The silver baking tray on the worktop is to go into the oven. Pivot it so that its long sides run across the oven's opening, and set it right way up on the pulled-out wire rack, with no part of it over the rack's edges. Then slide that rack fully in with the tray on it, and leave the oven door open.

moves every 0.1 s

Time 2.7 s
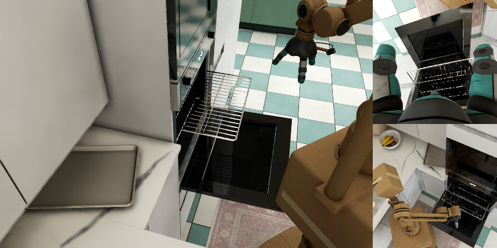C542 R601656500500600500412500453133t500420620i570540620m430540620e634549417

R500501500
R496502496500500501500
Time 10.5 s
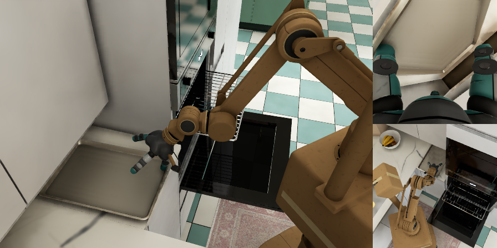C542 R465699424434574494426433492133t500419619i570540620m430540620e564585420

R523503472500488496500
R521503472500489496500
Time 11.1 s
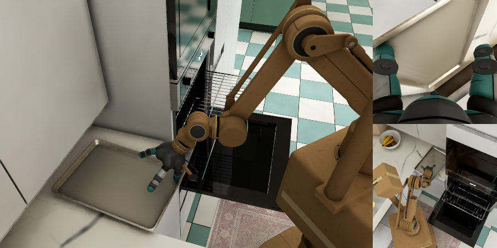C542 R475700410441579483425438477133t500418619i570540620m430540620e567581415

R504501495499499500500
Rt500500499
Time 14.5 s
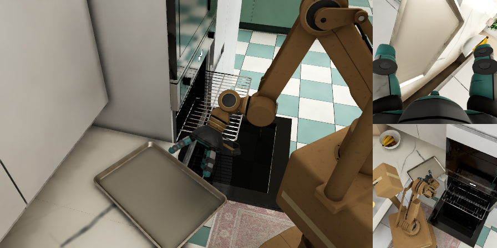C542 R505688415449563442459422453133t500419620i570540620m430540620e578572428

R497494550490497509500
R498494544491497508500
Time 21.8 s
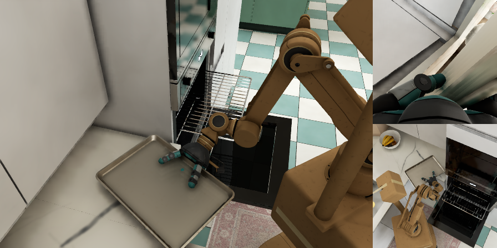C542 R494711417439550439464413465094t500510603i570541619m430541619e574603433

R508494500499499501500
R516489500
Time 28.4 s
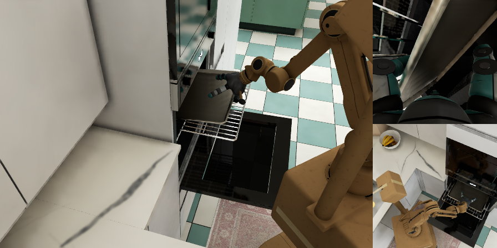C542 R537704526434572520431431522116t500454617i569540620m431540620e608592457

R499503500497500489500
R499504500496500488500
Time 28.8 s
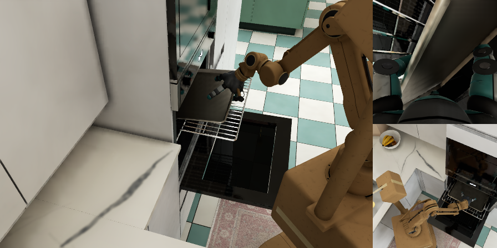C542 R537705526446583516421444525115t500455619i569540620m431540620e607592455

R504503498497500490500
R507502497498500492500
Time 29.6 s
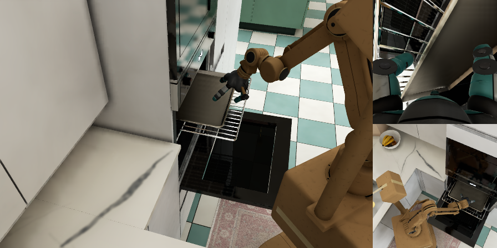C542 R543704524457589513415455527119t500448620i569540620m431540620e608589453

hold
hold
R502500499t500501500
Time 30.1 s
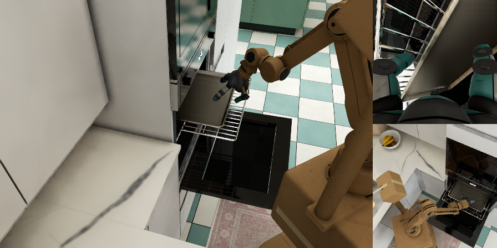C542 R544704523457589513415455527118t500449620i568539620m432539620e609589452

R524494492t500505499i497498499
R531496490t500505500i498499499m503499499
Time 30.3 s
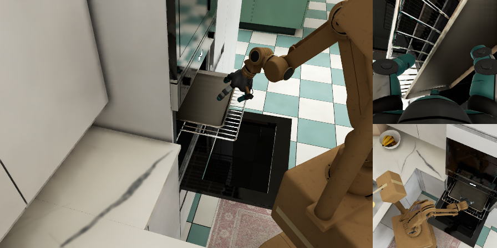C542 R549702522457589513415455527111t500452620i565538620m435537620e612587450

R535500489500500499500t500505500i497498499m503498499
R537505489t500505500i496498499
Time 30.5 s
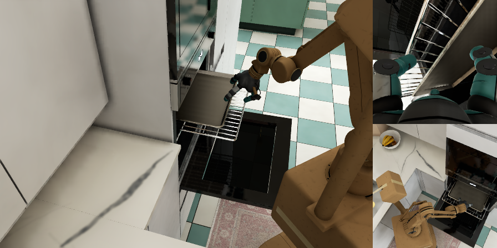C542 R556702520457589513415455527107t500455620i564537620m437537620e615585448

R537507489499500498500t500505500i496498500m503498500
R537507489t500505500i496498500m504498500
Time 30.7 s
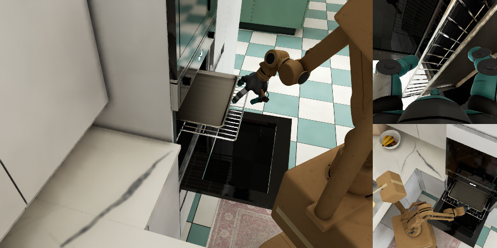C542 R564703517458590513414456527102t500457620i561535619m438536620e618584448

R534509489t500505500i495497500m504498500
R530513490t500505500m504498500
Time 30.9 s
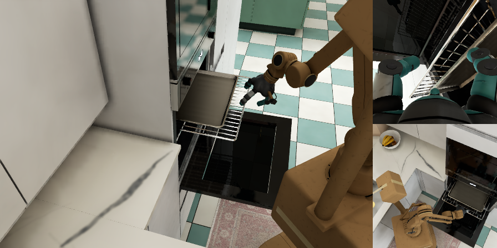C542 R571705515458590512414456527097t500460620i559534620m441534620e620583447

R520521494501500501500t500505500i496497500m504498500
R510528497501500503500t500505500i495497500m504498500
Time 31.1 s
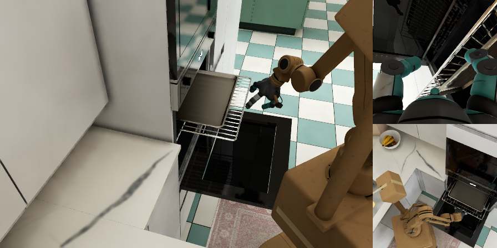C542 R576709513457590513414456527091t500463620i557533619m443533620e621584450

R501530500501500505500t500505500i495497500m504498500
R495526501501500505500t500505500i495497500m504498500
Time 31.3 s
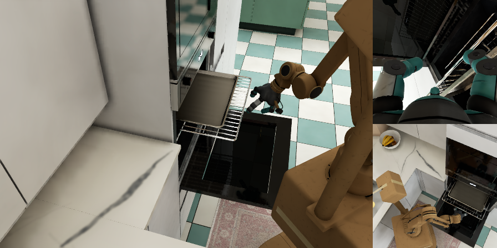C542 R576715513454588514416452526086t500466620i554531619m445532620e619588457

R490517503501500504500t500505500i495497500m504498500
R486508504501500504500t500505500i495497500m504498500
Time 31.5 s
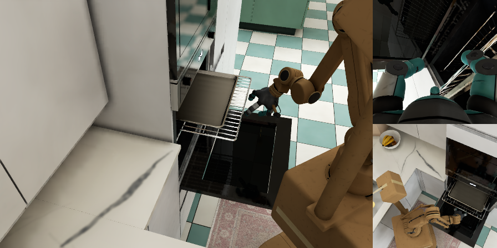C542 R574719514451586515418449526080t500469620i551530619m447531620e617592461

R483503504501500504500t500505500i495497500m504497500
R480501505501500504500t500506500i495497500m504497500
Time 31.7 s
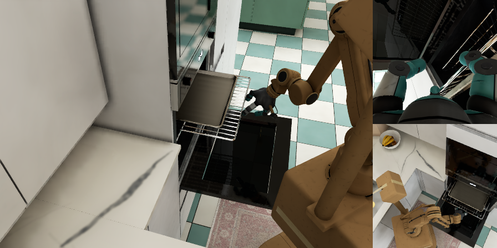C542 R571720515449585516419447526075t500472620i549528619m449529619e616593462

R477501506502499505500t500506500i495497500m505497500
R474500507502499506500t500506500i496497500m505497500
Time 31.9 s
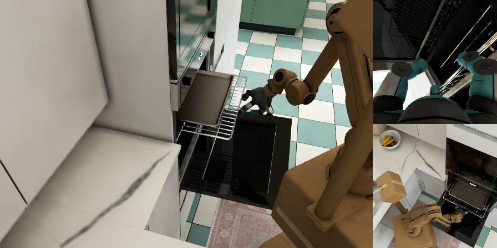C542 R566720516446583516421444525068t500475620i546527619m452528619e614594463

R470500508503499508500t500506500i496497500m505497500
R465500510503500510500t500506499i496498500m504497500
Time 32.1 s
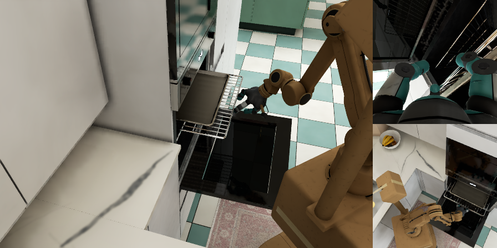C542 R560720518442579518424439524062t500478620i544525619m455526619e612596464

R463500511503500511500t500506499i496498500m504498500
R463499511504499511500t500506499i496498500m504498500
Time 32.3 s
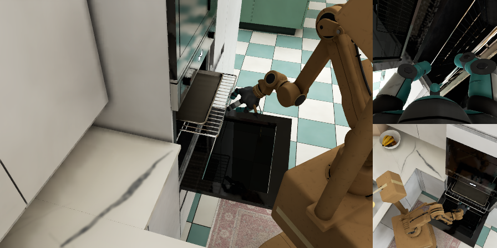C542 R552720521436574519429433523056t500482619i541524619m457525619e609599466

R463498510504499511500t500505500i496498500m504498500
R463497509504500511500t500504500i496498500m504498500
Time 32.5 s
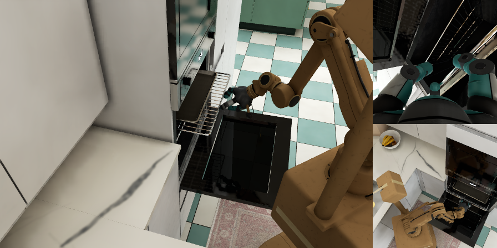C542 R544720524431569521434428521050t500485619i539522619m460523619e605602468

R463496509503500511500t500504500i496498500m504498500
R464495509503500510500t500505499i496498500m504498500
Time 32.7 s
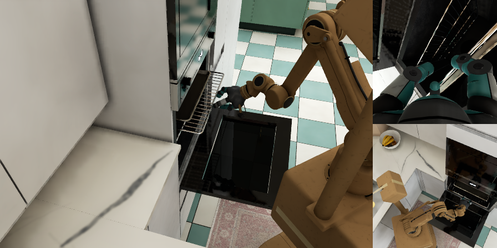C542 R536720526426564522439423520044t500487620i536521620m463521619e602606470

R465494510503500508500i496498500m504498500
R466494510503500507500t500504499i496497500m504498500
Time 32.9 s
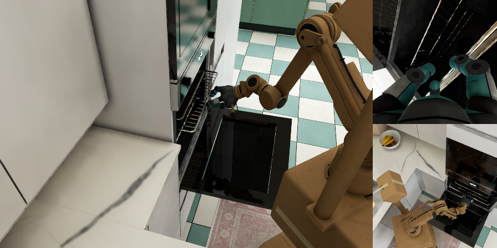C542 R528720528424560523443420518038t500490619i534520620m465520619e598608470

R466493509502500507500i496498500m504498500
R465493508502500507500t500502499i496498500m504498500
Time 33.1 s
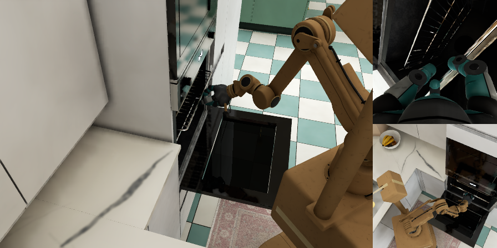C542 R520720531422557524445418518033t500491619i531518620m468518620e595611471

R467493508503500506500i495497500m504498500
R472493508503500506500i495497500m504497500
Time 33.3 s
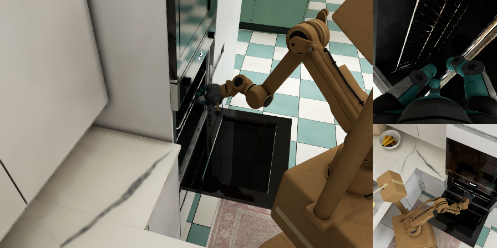C542 R512720533420555524448416517029t500492618i529517620m470517620e592614471

R480493505502500505500i495497500m505497500
R486494502502500504500i495497500m504497500
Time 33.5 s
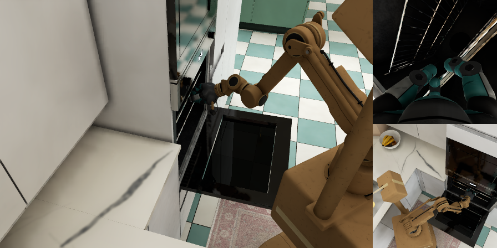C542 R508720535419553525449415517025t500493618i526515620m473516620e590616471

Ri495497500m505497500
Ri495497500m505497500
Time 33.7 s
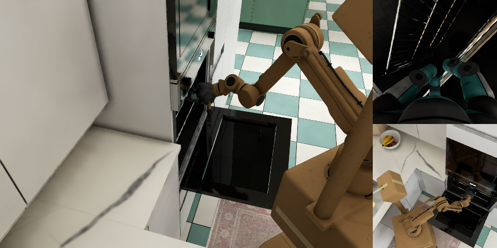C542 R505720535418552525450415517020t500493618i523513620m476514620e589617471

Rt500497502i495497500m505497500
R502496497i494496502m506496500
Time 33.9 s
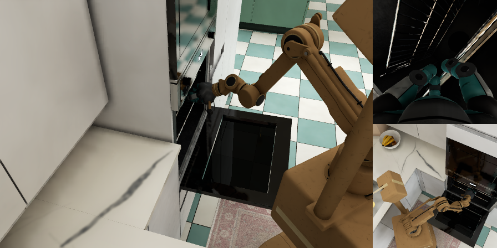C542 R505719536418552525451414517017t500492618i521512620m478513621e589617471

R502496497i493496502m508496502
Ri493496501m508496501
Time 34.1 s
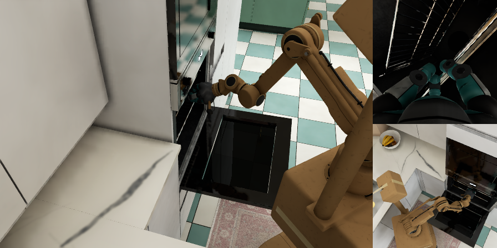C542 R505719535418551525451414516014t500490619i518510622m481511622e589616471

R501497499m507496499
R498498499501499501500i495497498m506497498
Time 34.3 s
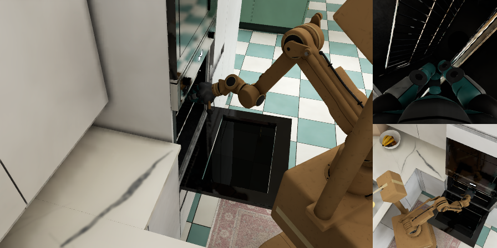C542 R505719535418551525451414516009t500490620i514508622m485509623e589616471

R498498501
R497498502
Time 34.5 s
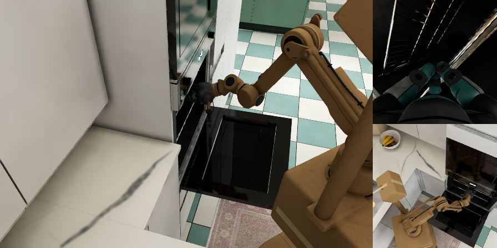C542 R504719535418551525451414515004t500490620i512507621m488507621e589617471

R497499502
R497499501
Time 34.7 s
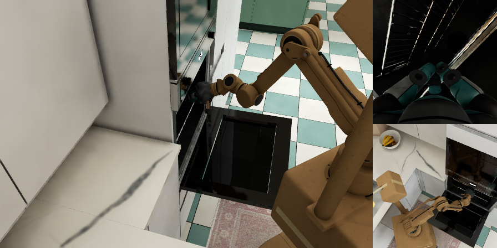C542 R503719536418551525451414515003t500490620i511506621m489506621e588617471

R497499501
R497499501i499499499m496502502
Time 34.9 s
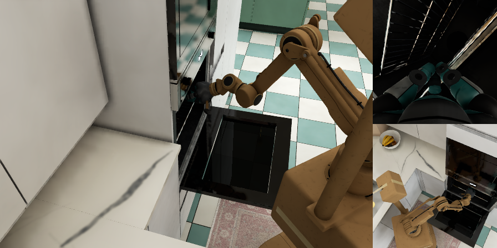C542 R502719536418551525451414515002t500489620i511506621m489506621e588618471

R497499501i497498498
R497499501t500502499i494496496m506496496
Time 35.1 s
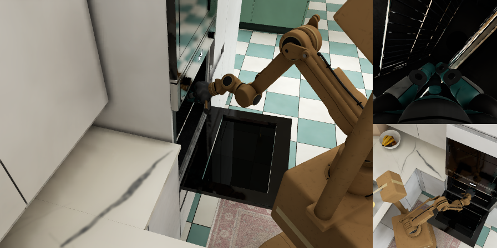C542 R501719536418551525452414515002t500489620i510506620m490506620e588618471

R496499501t500503498i494496496m507496496
R494499501
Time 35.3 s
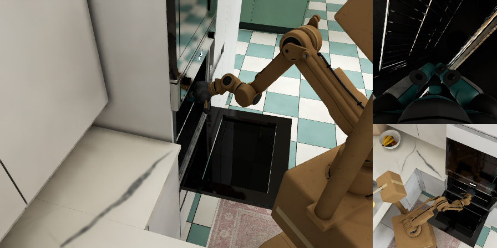C542 R501718537418551525452414515000t500490620i508505619m492505619e588618471

R501500499
Ri496498497m504498497
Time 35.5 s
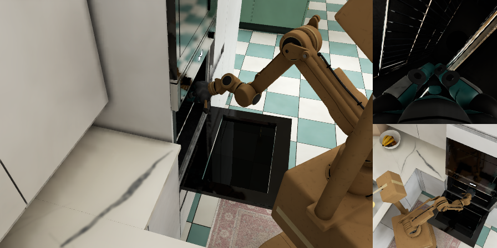C542 R501719537417551525452414515000t500489620i508505619m492505619e588618471

hold
Ri497498497m503498497
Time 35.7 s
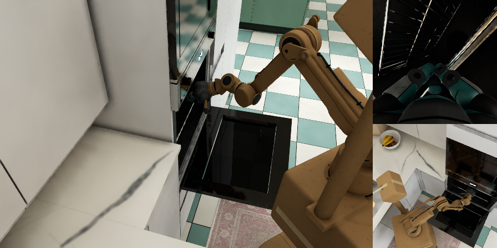C542 R501719537417551525452414515000t500489619i508505619m492505619e587618471

R500499498
Rt500502499
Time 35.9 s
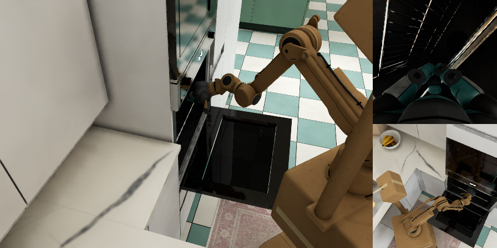C542 R501719537417551525452414515000t500489619i509505619m492505619e587618471

R503499498t500499500i500500499m500500499
R511500496t500478508i520511508m480512508
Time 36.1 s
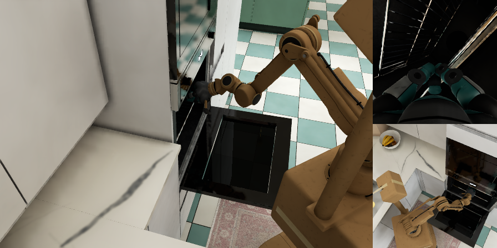C542 R501719537417551525452414515000t500489620i509505619m492505619e588618471

R521499493501500500500t500453507i546526507m453527507
R532499490501500499500t500437500i557533500m440534501
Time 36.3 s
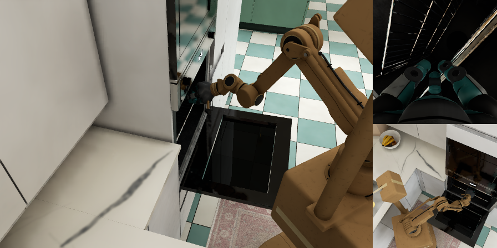C542 R505718535417550525452414515029t500472626i522513625m481511624e589617471

R539497488500500497500m451528496
R546492486499500495500i530518491m468519492
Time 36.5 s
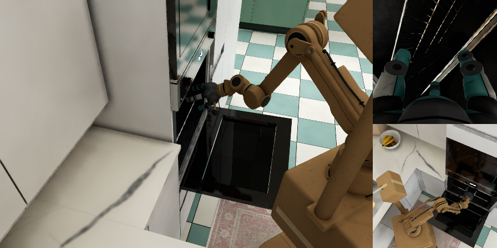C542 R512718533418552526450414515106t500434625i555532626m448530627e592613471

R550487485498500494500t500485495m482510493
R550482485497500493500
